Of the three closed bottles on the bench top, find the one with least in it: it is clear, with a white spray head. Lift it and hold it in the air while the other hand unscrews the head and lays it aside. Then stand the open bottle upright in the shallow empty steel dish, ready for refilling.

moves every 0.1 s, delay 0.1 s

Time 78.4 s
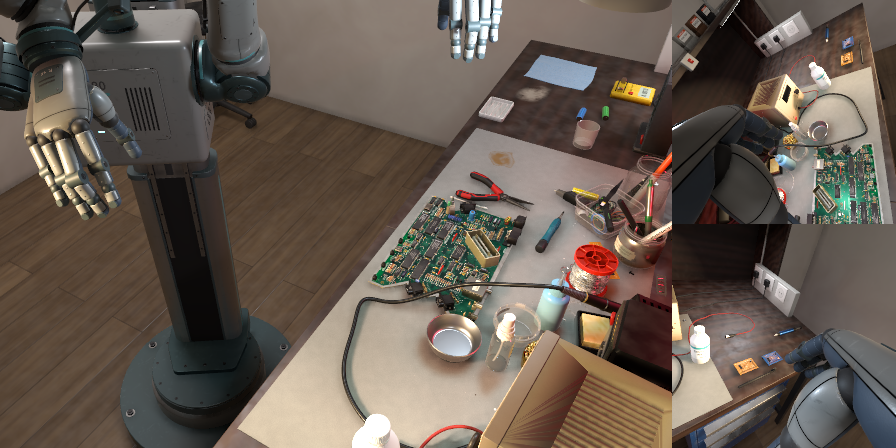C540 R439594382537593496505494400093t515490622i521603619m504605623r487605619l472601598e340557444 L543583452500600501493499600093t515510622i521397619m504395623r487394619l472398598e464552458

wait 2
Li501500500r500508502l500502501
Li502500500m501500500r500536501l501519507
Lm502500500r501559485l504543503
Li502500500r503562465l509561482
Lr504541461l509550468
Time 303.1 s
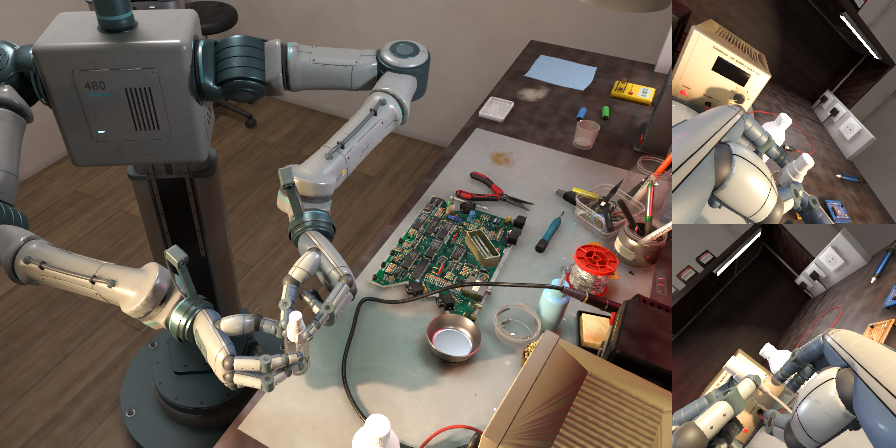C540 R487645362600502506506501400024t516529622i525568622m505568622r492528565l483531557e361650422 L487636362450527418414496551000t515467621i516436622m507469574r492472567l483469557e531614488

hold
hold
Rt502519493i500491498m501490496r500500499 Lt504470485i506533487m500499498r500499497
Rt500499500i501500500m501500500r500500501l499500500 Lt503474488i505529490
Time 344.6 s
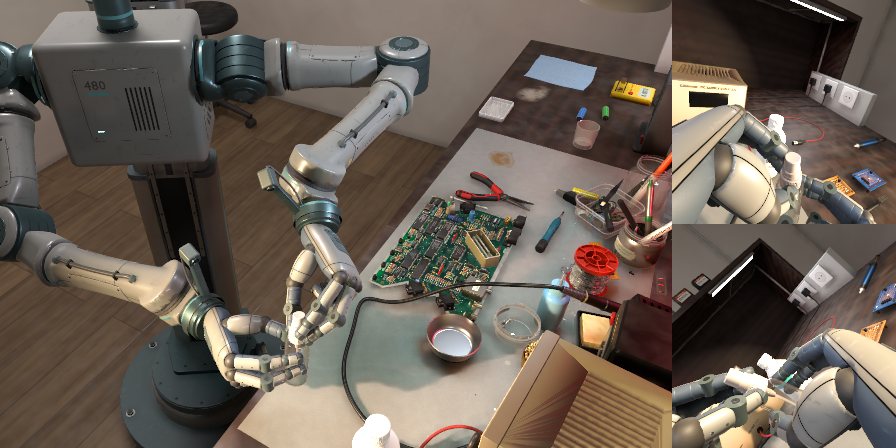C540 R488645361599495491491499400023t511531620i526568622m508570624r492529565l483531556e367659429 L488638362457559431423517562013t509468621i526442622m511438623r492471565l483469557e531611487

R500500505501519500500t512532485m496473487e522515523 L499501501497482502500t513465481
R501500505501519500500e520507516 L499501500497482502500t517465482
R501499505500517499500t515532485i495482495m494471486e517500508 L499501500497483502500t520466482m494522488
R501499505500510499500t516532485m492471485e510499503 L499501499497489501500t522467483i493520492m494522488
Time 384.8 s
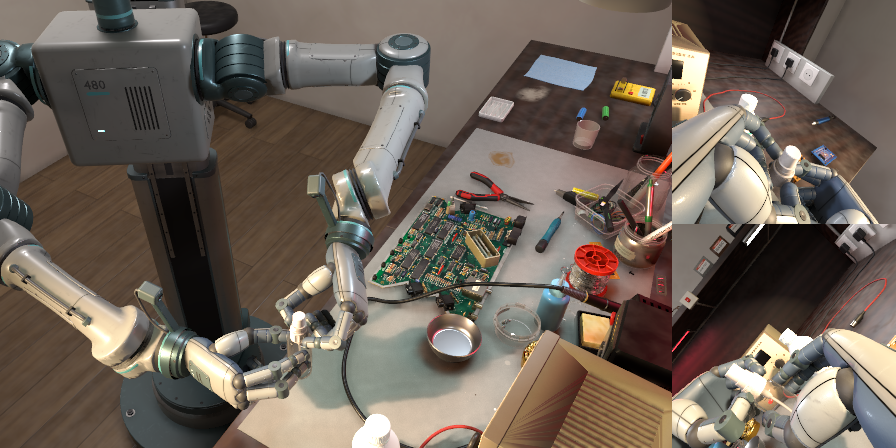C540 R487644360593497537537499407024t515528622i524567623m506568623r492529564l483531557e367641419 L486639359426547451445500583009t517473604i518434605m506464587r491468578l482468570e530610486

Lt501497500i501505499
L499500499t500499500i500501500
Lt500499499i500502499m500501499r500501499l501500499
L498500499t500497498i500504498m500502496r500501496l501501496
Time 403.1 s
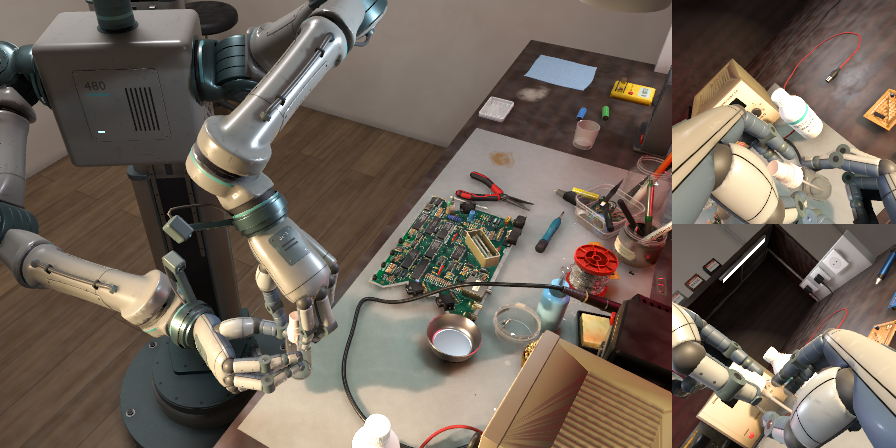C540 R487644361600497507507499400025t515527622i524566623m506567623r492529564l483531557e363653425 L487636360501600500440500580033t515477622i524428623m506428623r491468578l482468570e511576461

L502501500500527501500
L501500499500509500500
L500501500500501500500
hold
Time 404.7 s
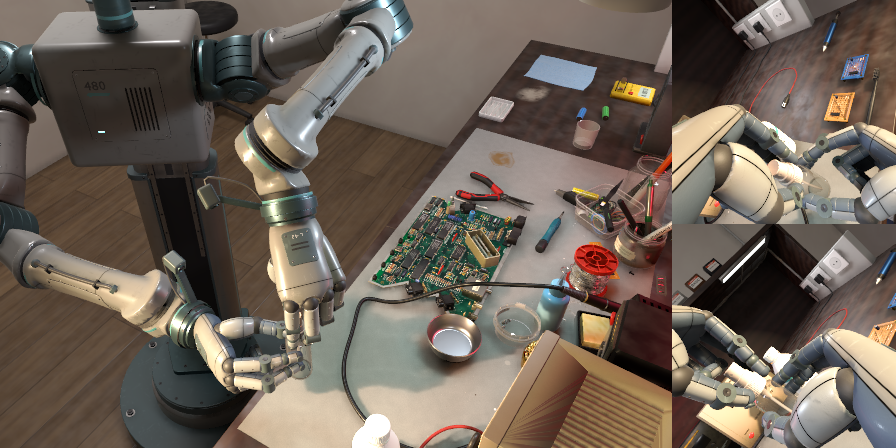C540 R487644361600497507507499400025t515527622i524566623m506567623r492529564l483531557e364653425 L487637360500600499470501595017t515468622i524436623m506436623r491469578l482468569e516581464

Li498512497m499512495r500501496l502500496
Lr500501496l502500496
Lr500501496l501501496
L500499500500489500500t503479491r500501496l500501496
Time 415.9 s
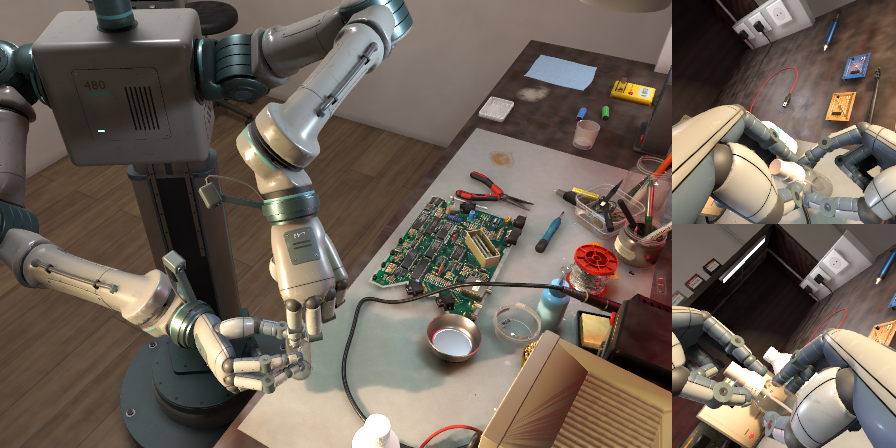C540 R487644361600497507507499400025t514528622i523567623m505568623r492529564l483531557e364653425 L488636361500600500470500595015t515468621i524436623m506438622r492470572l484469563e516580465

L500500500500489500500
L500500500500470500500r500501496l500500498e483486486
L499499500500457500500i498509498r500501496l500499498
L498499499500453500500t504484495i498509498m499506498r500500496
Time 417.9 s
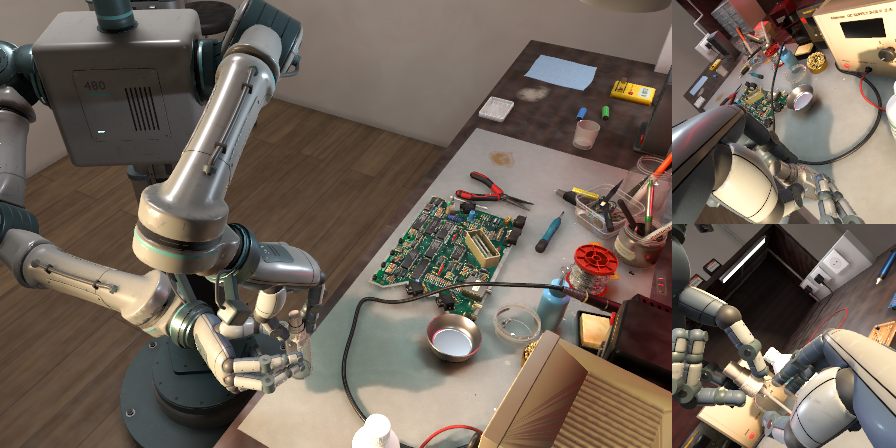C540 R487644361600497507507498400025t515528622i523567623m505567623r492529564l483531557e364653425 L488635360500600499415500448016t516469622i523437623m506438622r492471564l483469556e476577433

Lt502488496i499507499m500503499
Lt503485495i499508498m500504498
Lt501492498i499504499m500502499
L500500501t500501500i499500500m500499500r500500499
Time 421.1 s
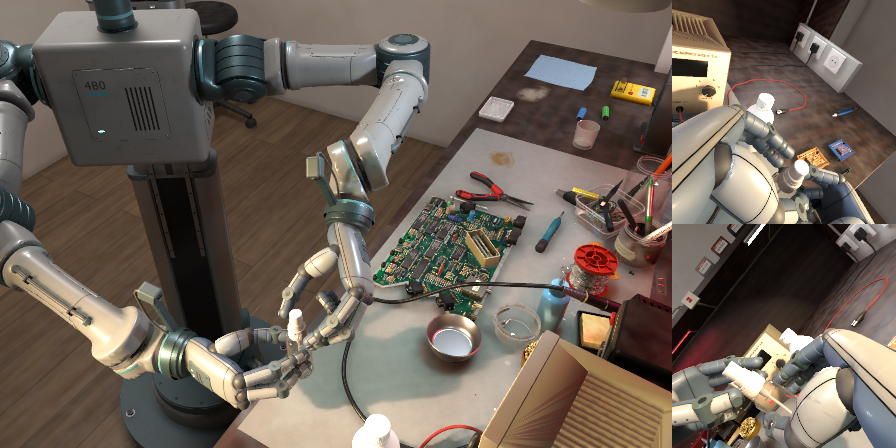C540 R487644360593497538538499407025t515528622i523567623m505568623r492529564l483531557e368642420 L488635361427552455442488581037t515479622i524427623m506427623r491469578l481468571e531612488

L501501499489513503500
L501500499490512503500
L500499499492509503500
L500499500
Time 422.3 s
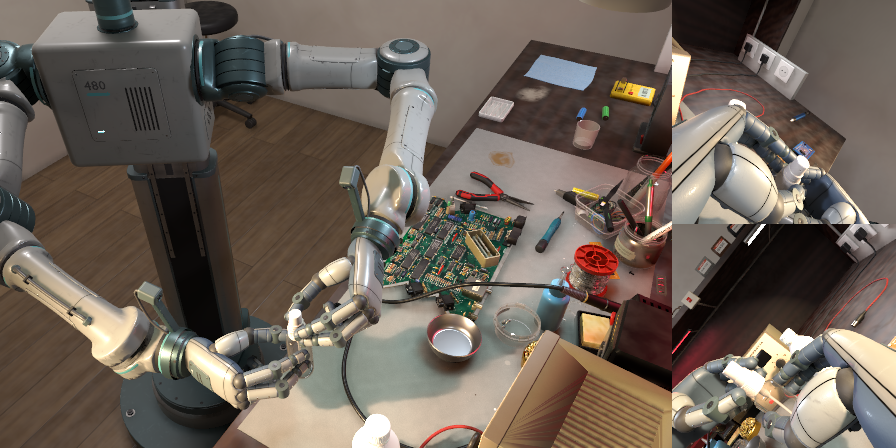C540 R487644360593497538538499407025t515527622i523567623m505567623r492529564l483531557e368642420 L489635361416541463460501592019t515469622i524436623m507434623r491469578l481468571e531613487

Lt501489496i499504499m499509497r500501496l501500497
Lt501485494i499506498m499511496l502501496
Li499506498r500501496
Lt501486495i499508498m500512496r500501496l502500496
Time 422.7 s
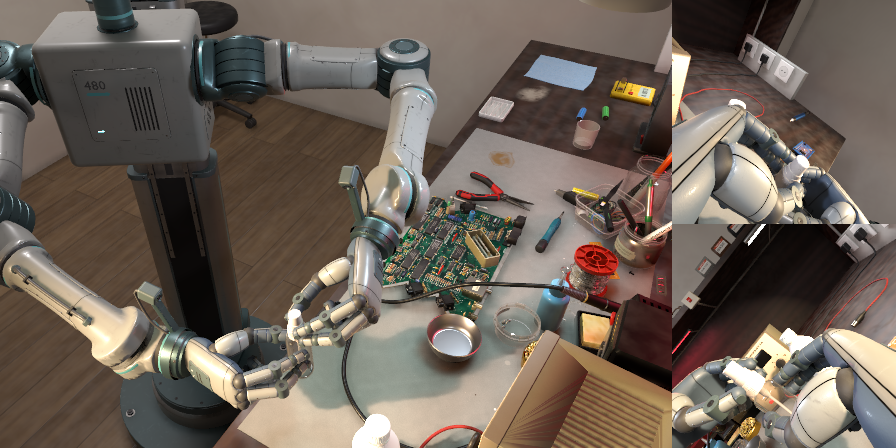C540 R487644360593497538538498407025t515527622i523567623m505567623r492529564l483531557e368642420 L489635361416541463460501592017t515468621i523437623m506434623r491469576l482468568e531613487

Lr500501496l502500496
Lr500501496
Li499506499r500501496l501501496
hold
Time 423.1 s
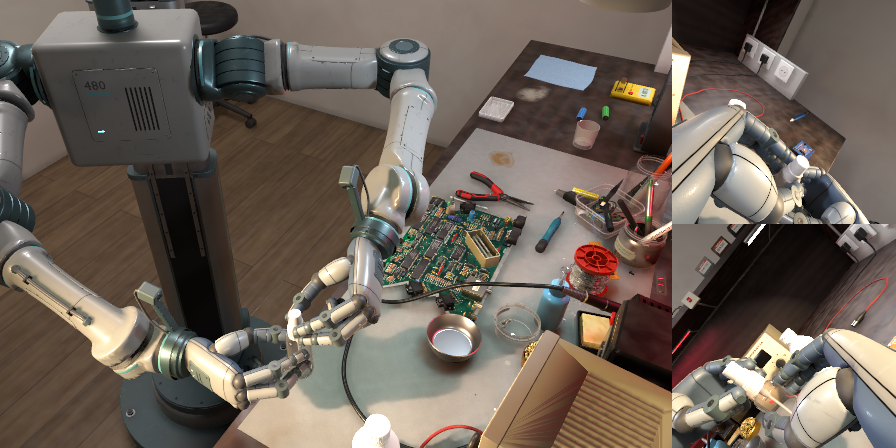C540 R487644360593497538538499407025t515527622i523567623m505567623r492529564l483531557e367642420 L489635361416541463460501592016t515468621i524438622m507435623r492470572l483469563e531613487

R500500500500503500500 L500501500501497500500t501485495r500501496l500501496
R500500501500508500500 L499502501501492500500r500501496l500500497
R499500502500512500500 L499502502500489500500
R499499502500513500500 L499501502500488500500t502484494i499507498m499513495r500500496l500499498
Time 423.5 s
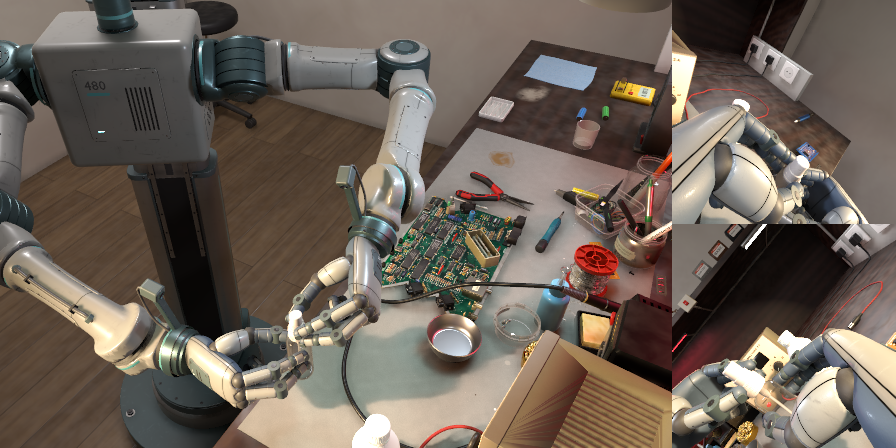C540 R487645360595497530530498405025t514527622i523567623m505568623r492529564l483531557e365645421 L489636361419541457453500588016t515468621i524438623m507435623r492472568l483470558e531615490

R500499502500512500500 L499501501500488500500t502482493i499508498
R500500502500512500500 L498502501500487500500t502481492i498509497m499514494r500500497
R500500503500514500500 L498502501501485500500t502480492r500500497
R500499504500516500500 L498500501500484500500
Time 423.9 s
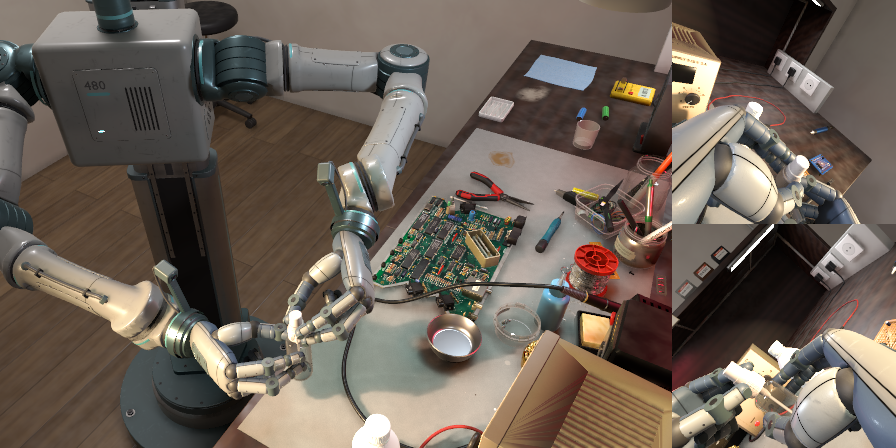C540 R487645361599497512512498401025t514527622i523567623m505568623r492529564l483531557e363653424 L488636362428541443438500579016t516467621i524438622m507435623r492472565l483469556e531617492

R500499504500516500500 L499500502500484500500t502479492m499515494r500499498
R501500504500516500500 L499501501500484500500i499509498
R501501503500516500500e518520521 L498500500500484500500
R501501503500516500500 L497500501500484500500t501479491
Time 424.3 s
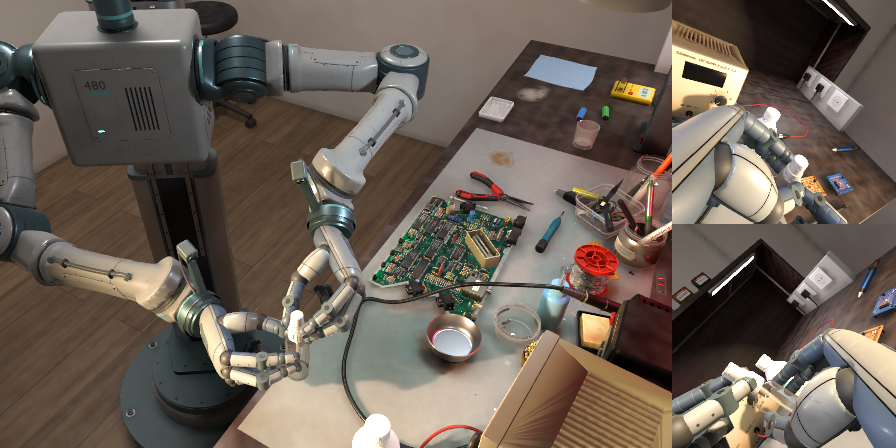C540 R487644361600497491491498400025t514528622i523567623m505568623r492529564l483531557e367659430 L488636362441541430424500565016t516468622i523438622m507436623r492471564l483469556e531616491

R501501504500516500500 L497500501500485500500
R501501504500516500500 L497500501499485500500t500482493i499507498m498512495
R502500503500516500500e518501510 L497500501499485500500t500481493i499508498m498513495
R501500503500513499500 L497499500500487499500t500482493i499507498
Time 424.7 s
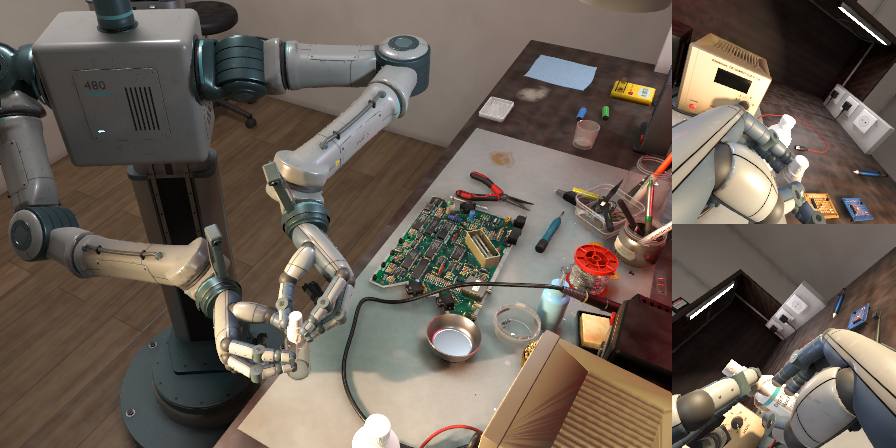C540 R487644362594497467467498406025t515528622i523567623m505567623r492529564l483531557e375665437 L487636362458540419411500546015t516468621i524438623m507436623r492471564l483469556e530609485

R501500502500506499500 L498497500m500512495
L499497500t500483494
Lt500484494i499506498
R500500500
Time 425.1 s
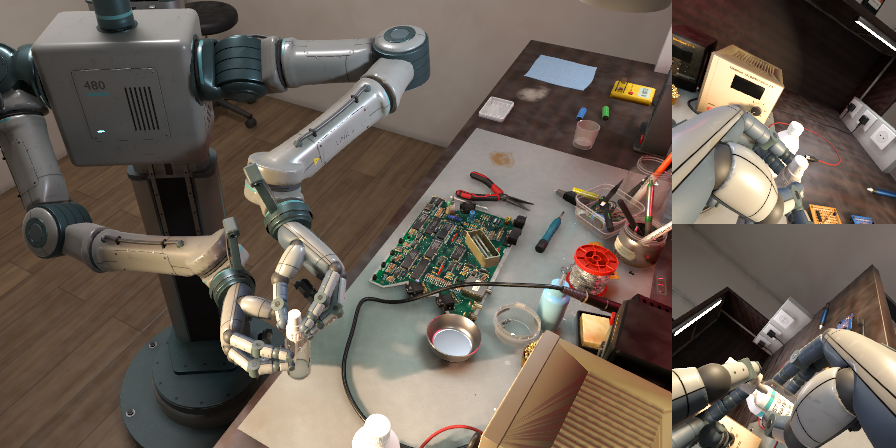C540 R487644362590496456456499410025t515528622i523567623m505567623r492529564l483531557e379664439 L487635362468541414406501535016t516468622i524439622m506436623r492471564l483469556e529604479

Li499505499m499511495
Lt500482493i499506499m499512495
L500498500t501480492i499507498m499513494
L500497500t500481493
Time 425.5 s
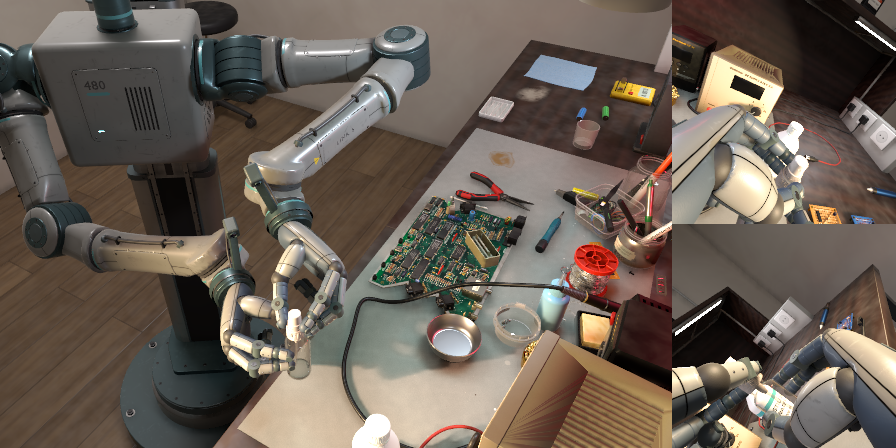C540 R487644362590496457456499410025t515528622i523567623m505567623r492529564l483531557e379664439 L487635362468541414406501535016t515468622i523438622m506436623r492471564l483469556e529604479

L500497500t500482493m500512495
hold
Lt500480492m500513494
Lt501479491i499508498
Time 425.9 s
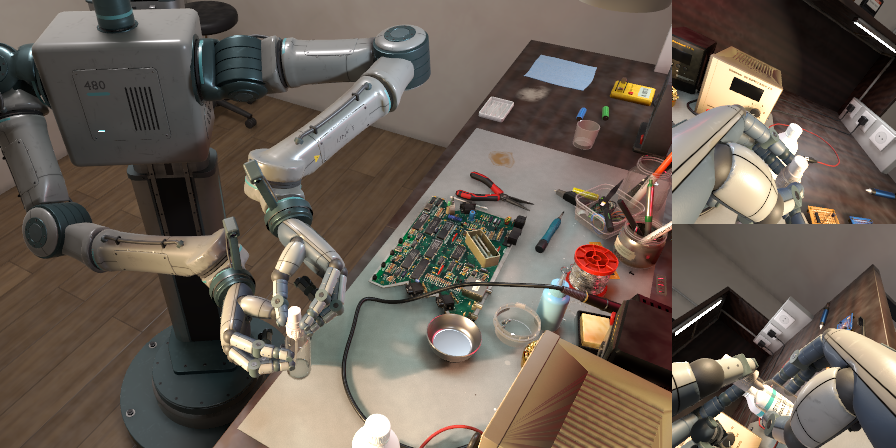C540 R487644362590496457457499410025t515528622i523567623m505567623r492529564l483531557e379664439 L487634362468541414406501535015t515468622i523439622m506436623r492471564l483469556e529604480

hold
R500501500 L500498500m499514494
R500504500 L500493500
R500508500 L501488500
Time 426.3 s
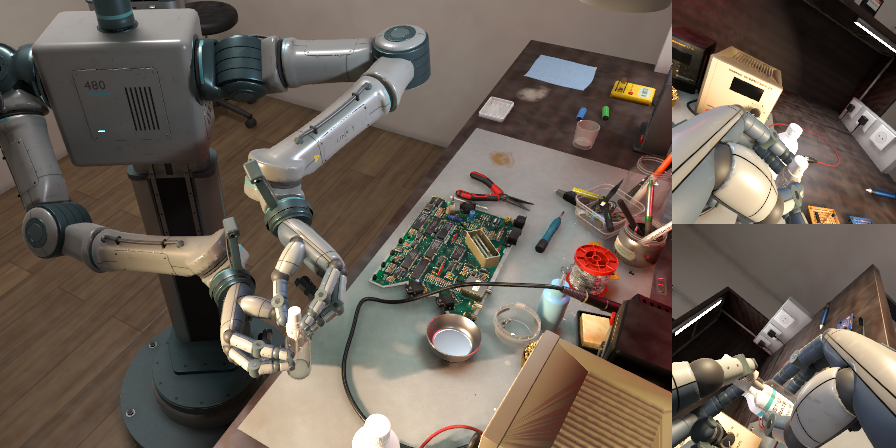C540 R487644362590496457457499410025t515528622i523567623m505567623r492529564l483531557e379664439 L487633362468541414406501535015t515468621i524438622m506436623r492471564l483469556e529603480

R500510500 L501483501t500480492
R500511500 L501481501
R500511500 L501482501500500501500
R500509500 L501484500t500481492i499507498m500513494
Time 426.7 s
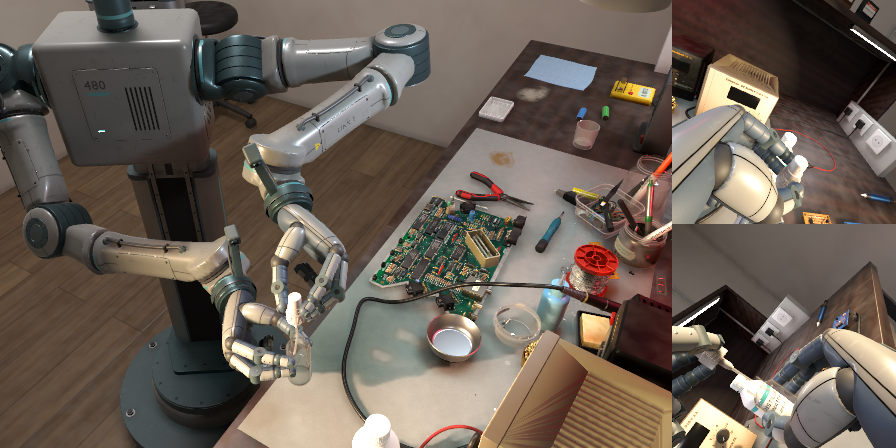C540 R487649362590497457457499410025t515528622i523567623m505567623r492529564l483531557e378665439 L487626362468540414406501535015t515468621i524439622m506436623r492471564l483469556e529603481

R500507500 L501486500
R497504502 L503491500503500499500
R491501507 L507496500508500497500
R486498511t502525490 L509499500512500495500
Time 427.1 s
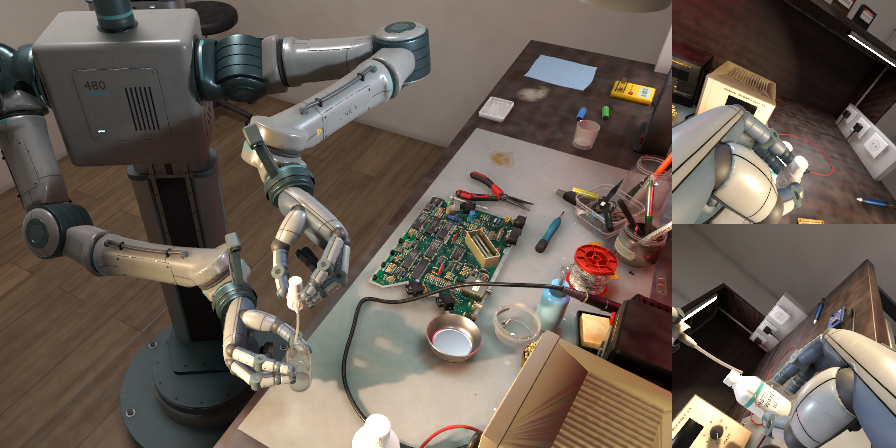C540 R487651362590497457457499410025t515528622i523567623m505567623r492529564l483531557e378666440 L488621362468542415406500535015t515468621i524439622m506436623r492471564l483469556e529602482

R482496513 L512500500516500495500
R482496513 L512501499517500495500
R483497513 L513501499517500494500
R484497512 L513502499518500494500t501479492i499507498m500514494
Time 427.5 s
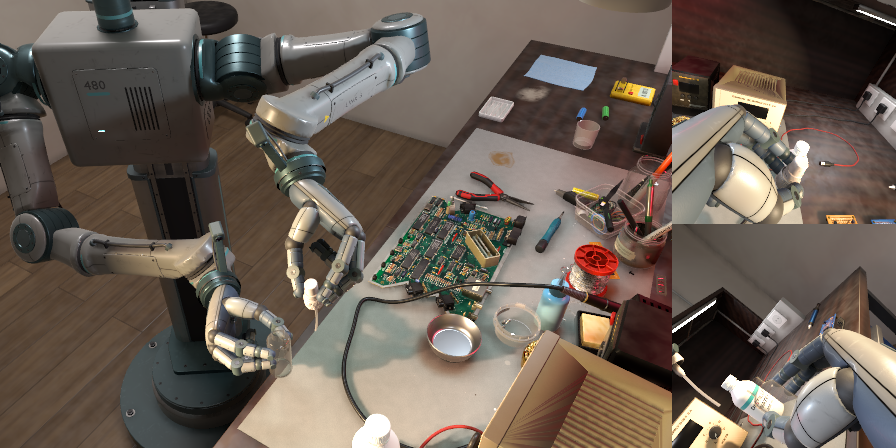C540 R479650368590497457457499410025t515528622i523567623m505568623r492529564l483531557e368671441 L494622362473564428406500535015t515468621i524439622m506436623r492471564l483469556e527595480

R486497511e487508506 L513502499518500494500
R490498508 L512503499518500494500
R495499503 L512505499517500494500
L513508498517500494500
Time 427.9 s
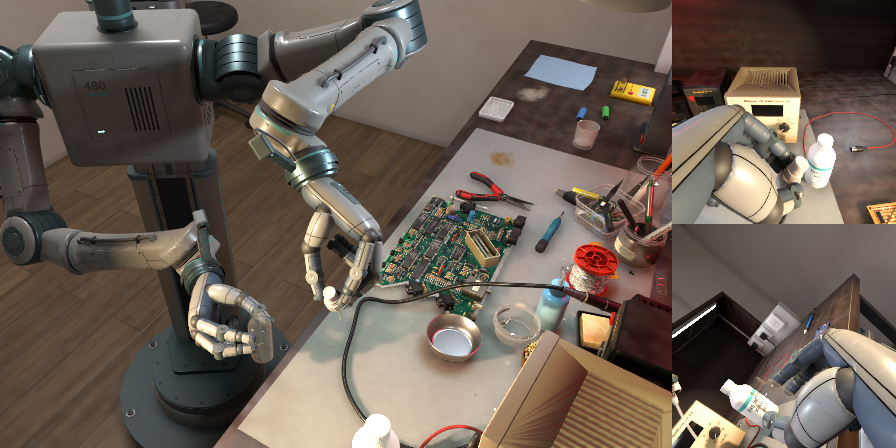C540 R473649372590497457457499410025t515528622i523567623m505568623r492529564l483531557e364673443 L499624362479581445406500535015t515468622i524439622m507436623r492471564l483469556e524589476

L512511498517500494500e488486482
L511513498517499494500
L511515498518499494500
L511517498518500494500
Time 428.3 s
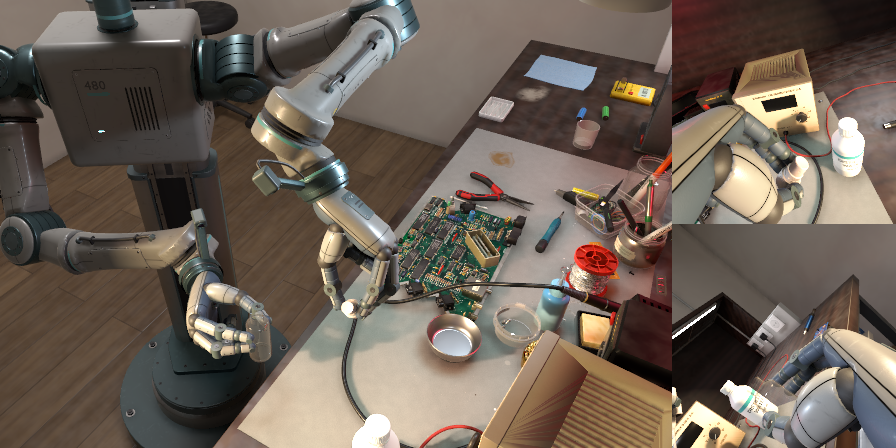C540 R473649373590497457457499410025t515528622i523567623m505568623r492529564l483531557e363673443 L505629362488594468406500534015t515468622i524439622m507436623r492471564l483469556e518582469

L511520498517500494500
L511522498516500494500
L511523498517500494500
L510522497517500494500
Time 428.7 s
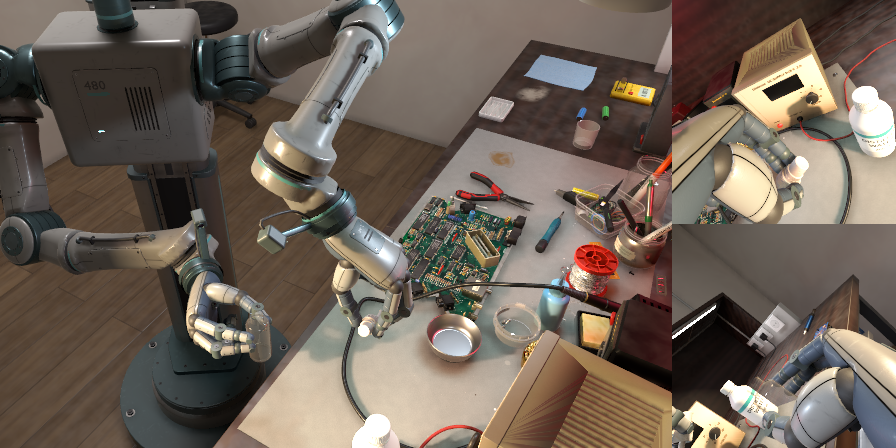C540 R473649373590497457457499410025t515528622i523567623m505568623r492529564l483531557e363673443 L511639362499600497406500534015t515468622i524439622m507436623r492471564l483469556e509578455

L509523497517500494500
L510524498516500494500t502480492i499506499
L510524498516500494500
L509526498515500495500
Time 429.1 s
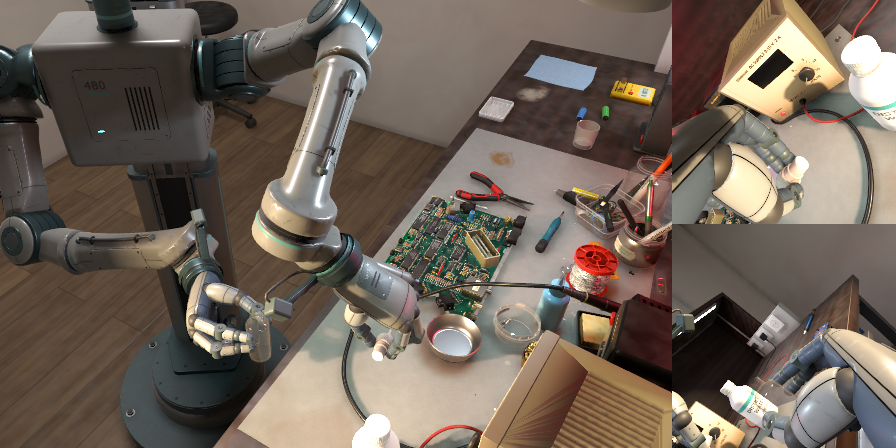C540 R473649372590497457457499410025t515528622i523567623m505568623r492529564l483531557e363673443 L515648362507598520406500534015t515468622i524439622m507436623r492471564l483469556e502580446

L507529498512500496500t501481493m498513495
L505529499509500496500t501482494i499505499m498512495
L503527500t501483494
L501523500501500499500t500485494
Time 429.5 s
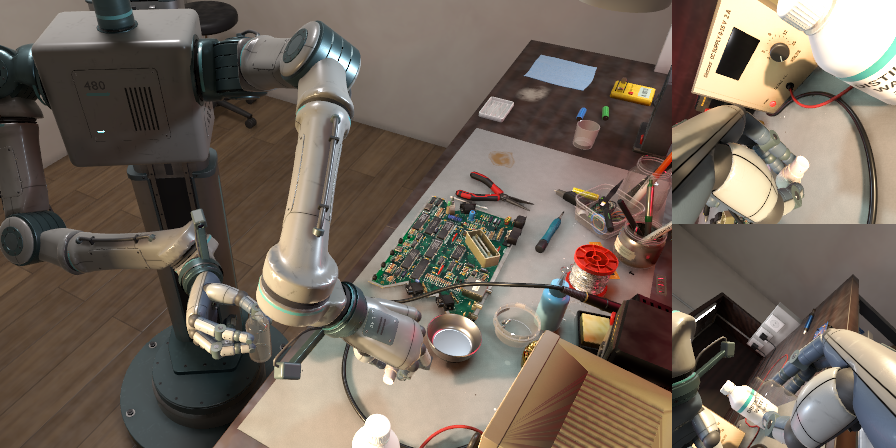C540 R473649372590497457457499410025t515528622i523567623m505568623r492529564l483531557e363673443 L519662362514591539406500534016t515468622i524438623m506436623r492471564l483469556e494589435

L501516500t500487495i499503499m500510496
L500511500t500489496i499502499m500509496
Lt500490497i500501500m500508497
Lt500488496i500502499
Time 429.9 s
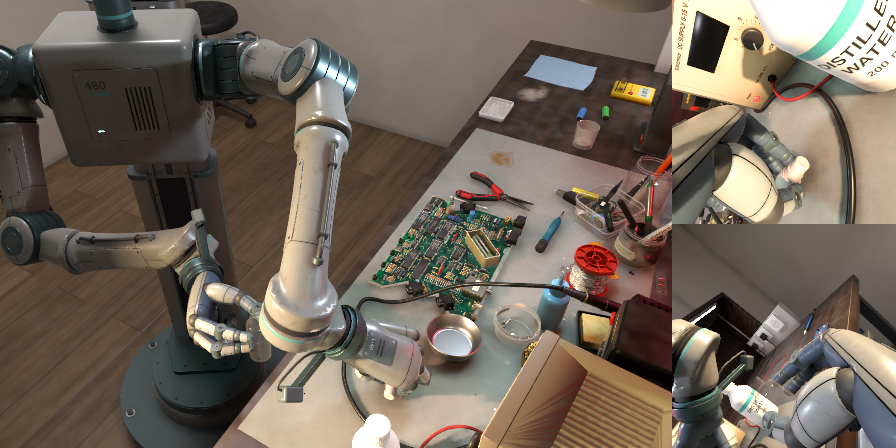C540 R473649373590497457457499410025t515528622i523567623m505568623r492529564l483531557e363673443 L519668362514591540406500534016t515469622i523439623m506436623r492471564l483469556e494591434

L500500500t500487495i500503499m500509496
Lt500486495
L500501500t501480492i499507498m499513494l501500501
L500502500t501478491i498508498m499514494
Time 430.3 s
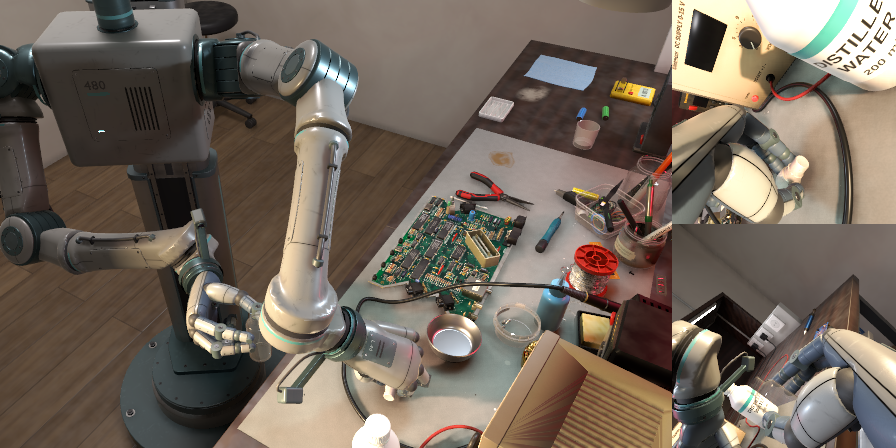C540 R473649373590497457457499410025t515528622i523567623m505568623r492529564l483531557e363673443 L519668362514591539406500534016t515469622i524438622m507436623r492471564l483469556e494592434

L500503500
L500503500m500514494
L500503500i499508498
hold
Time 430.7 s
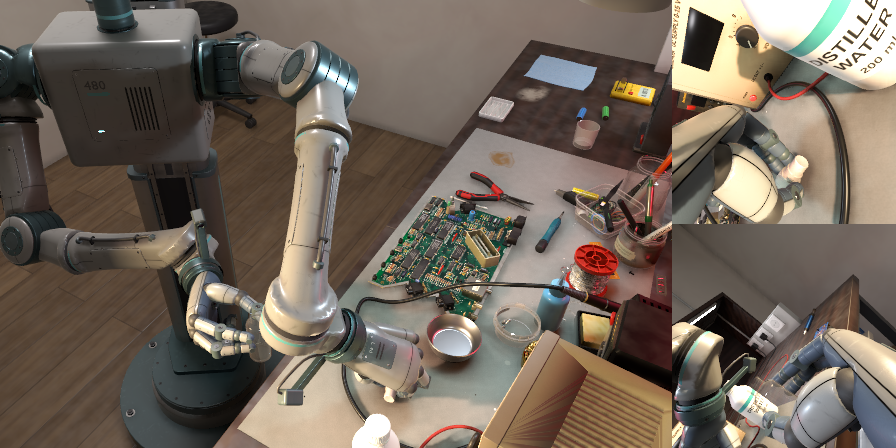C540 R473649373590497457457499410025t515528622i523567623m505568623r492529564l483531557e363673443 L519669362514591539406501534015t515468621i523439622m507436622r492471564l483469556e494592433

hold
Lt500488496i499504499m499508497r500500499
Lt500499500i499500500m500501500r500500499l500500501
Lt500502500i500498500m500498500r499500500l499500500
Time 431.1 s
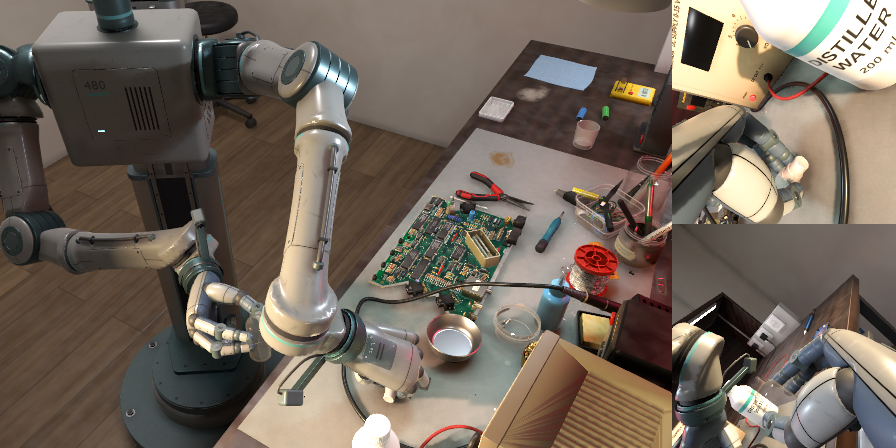C540 R473649373590497457457499410025t515528622i523567623m505568623r492529564l483531557e363673443 L519669362514591539406501534016t515468621i523439622m507436623r492471564l483469556e494592433

Lt500504500i500496500m500496500r499500500l500500499
Lt500508500i500491500m500492500r500500503l500500502
Lt500509500i501488500m500491500r500501505l501501506
Lt500506500i501487500m500495500r500499509l500500510
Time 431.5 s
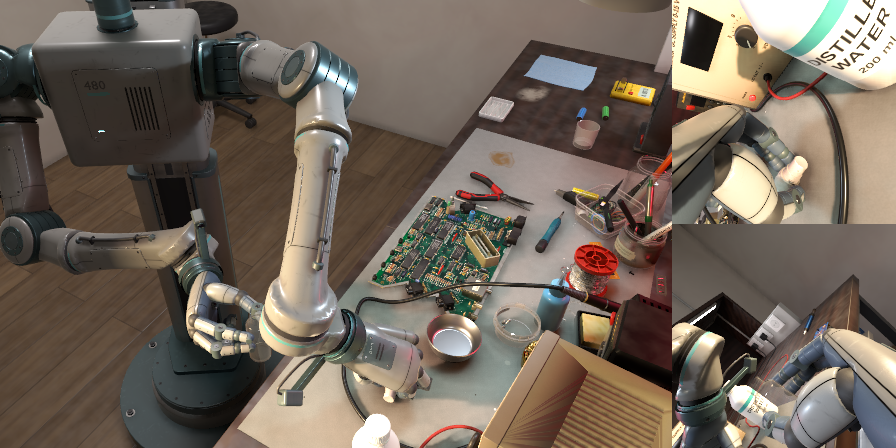C540 R473649373590497457457499410025t515528622i523567623m505568623r492529564l483531557e363673443 L519670362514591539406501534027t515474622i523435622m507430623r492471565l482469557e494592433

Li501489500m499499500l500500508
Li501491500r500499505l500499508
Li501494501r500499503l500499505
Lr500499503l500498505
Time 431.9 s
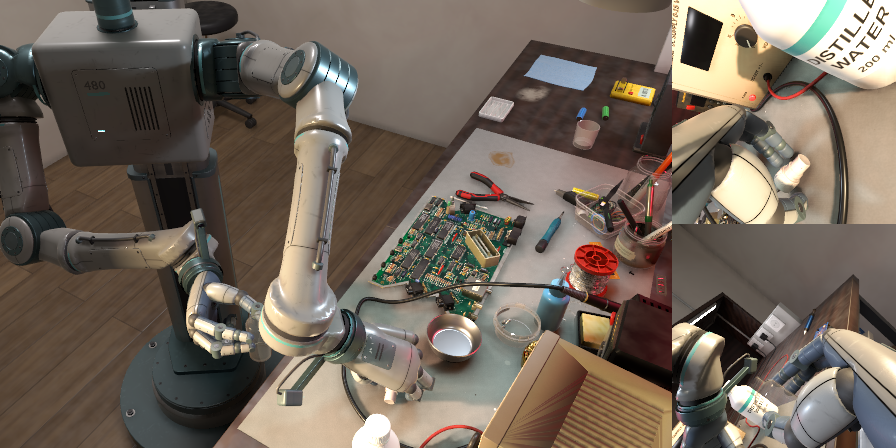C540 R473649373590497457457499410025t515528622i523567623m505568623r492529564l483531557e363673443 L519670362515591539406501534038t515478622i523424622m506427623r492470574l482469567e494592433

Ll500499502
Li501498500r499499502l500499502
Li501499500
L500497500
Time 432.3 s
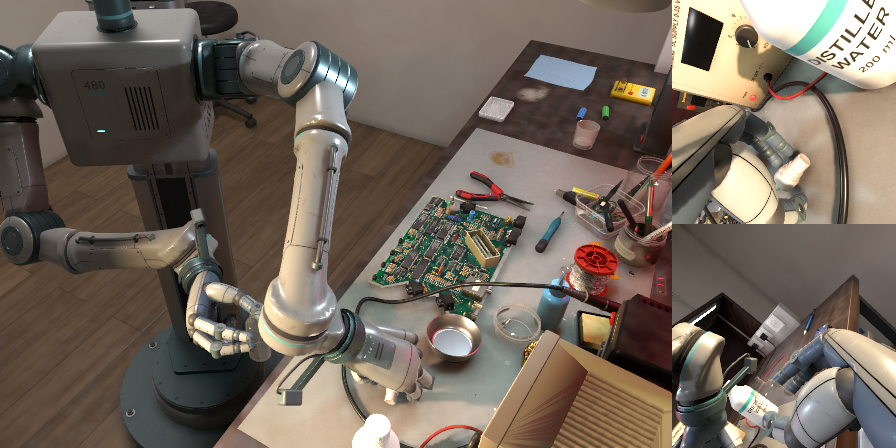C540 R473649373590497457457499410025t515528622i523567623m505568623r492529564l483531557e363673443 L519669362515591539406501534038t515479622i524423623m506427623r492469577l482468569e494592433

L500488500i501500500
L499476500500501501500i500503500
L496465501499502501500i499504500
L491460502498504502500
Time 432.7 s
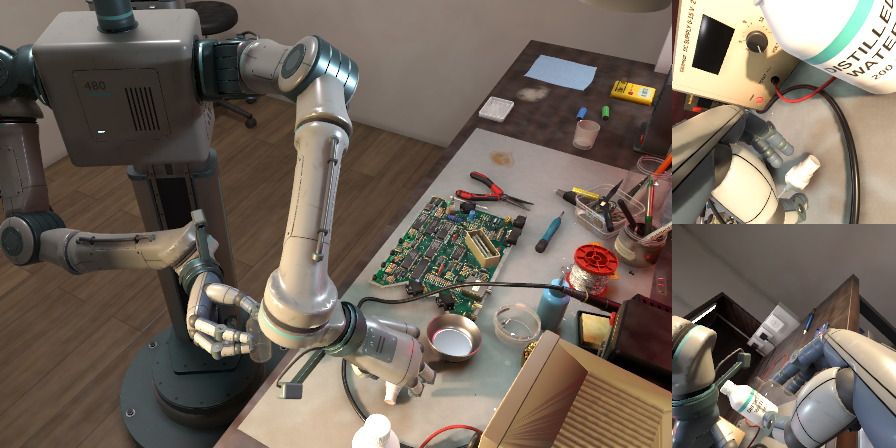C540 R473649372590497457457499410025t515528622i523567623m505568623r492529564l483531557e363673443 L519662362514591539406500535038t515479622i524424623m506427623r491469578l482468570e494587436

L484459504496509504500
L478462506494512505500i500501500
L476464506493514505500
L474467506493514506500
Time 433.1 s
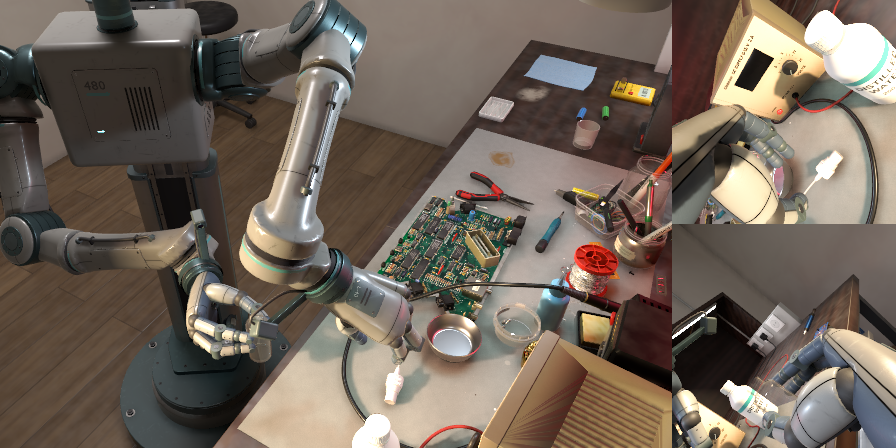C540 R473649372590497457457499410025t515528622i523567623m505568623r492529564l483531557e363673443 L513647364514594532411498545036t515479622i524427623m506427623r491469578l482468570e498578444

L474471506493514506500
L471475506493514506500
L469482507493514506500e516500522
L465490508493514506500
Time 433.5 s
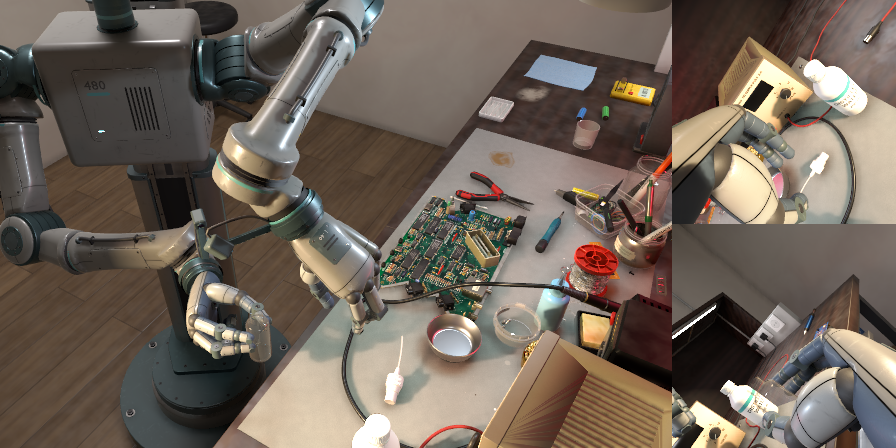C540 R473649373590497457457499410025t515528622i523567623m505568623r492529564l483531557e363673443 L499633366511598517425497566036t515479622i524427623m506427623r491469578l482468570e506572458

L463500508493513506500
L462505507494512506500
L466508506495510505500
L471508505495509504500
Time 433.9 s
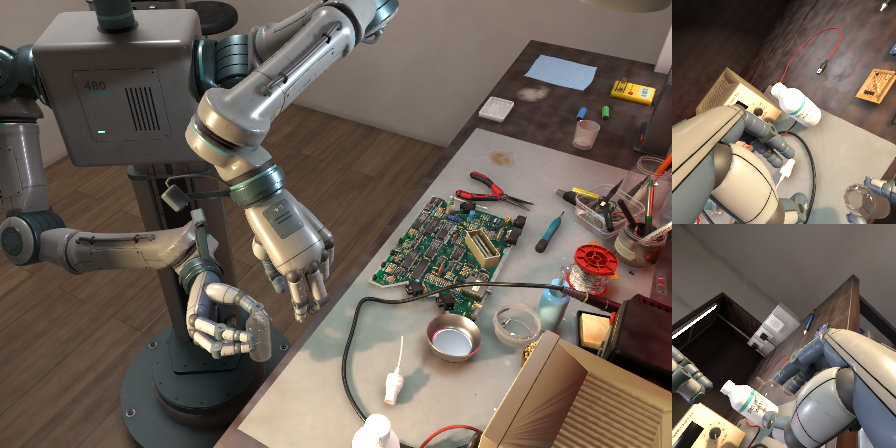C540 R473649373590497457457499410025t515528622i523567623m505568623r492529564l483531557e363673443 L484633369505600506438498578036t515479622i524427623m506427623r491469578l482468570e510574462

L475507505496508504500
L482505504497506503500
L492502502
hold
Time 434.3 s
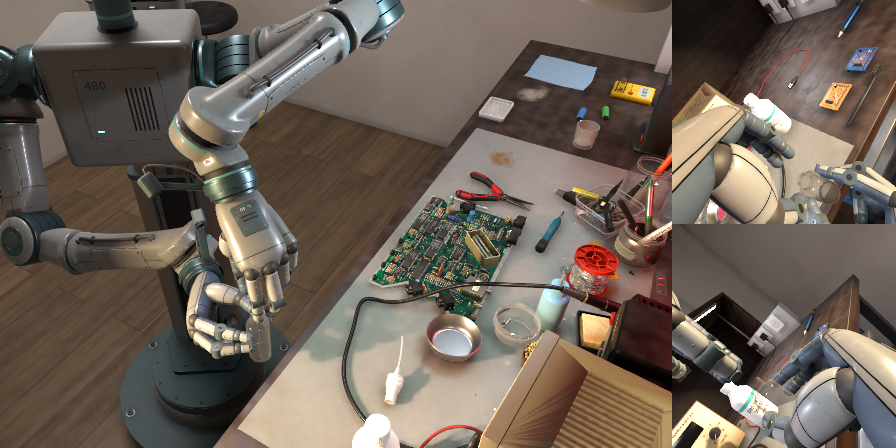C540 R473649373590497457457499410025t515528622i523567623m505568623r492529564l483531557e363673443 L472635372500600499448501586036t515479622i524427623m506427623r491469578l482468570e512576463

hold
L501506499t500497500i500502500m500502500
L502511499t501494499m500503499r500500499
L502513499t500498500m500501500r501500500
